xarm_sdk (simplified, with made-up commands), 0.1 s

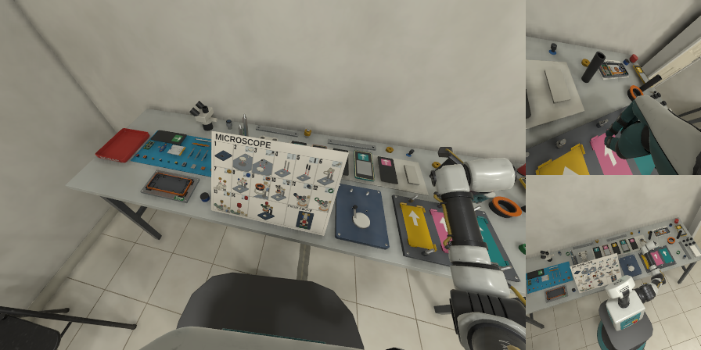R 483 -571 107, 0 0 -100, 48 -88 0, 0, tips 14 38 125, 17 50 125, 6 43 74, -10 40 65, -21 39 58. Base. Camera 93 3 658, 61 7 -79, 10 -99 -1
arm.set_servo_cartesian([483.4, -571.1, 107.1, -179.9, -0.1, 28.7])
arm.set_gripper_position(0)
arm.move_thumb(14.4, 38.4, 124.6)
arm.move_index(17.4, 49.9, 125.1)
arm.move_middle(6.1, 43.2, 73.7)
arm.move_ring(-10.0, 40.3, 64.9)
arm.move_little(-21.4, 38.9, 58.5)
base.move(0.0, 0.0, 0.0)

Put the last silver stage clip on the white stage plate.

arm.set_servo_cartesian([483.4, -570.9, 107.2, -180.0, -0.1, 28.7])
arm.set_gripper_position(2)
arm.move_thumb(14.5, 41.3, 123.8)
arm.move_index(16.5, 52.1, 125.2)
arm.move_middle(6.1, 43.2, 72.7)
arm.move_ring(-10.1, 40.5, 64.9)
arm.move_little(-21.1, 38.9, 58.5)
base.move(-6.8, -42.2, 1.3)
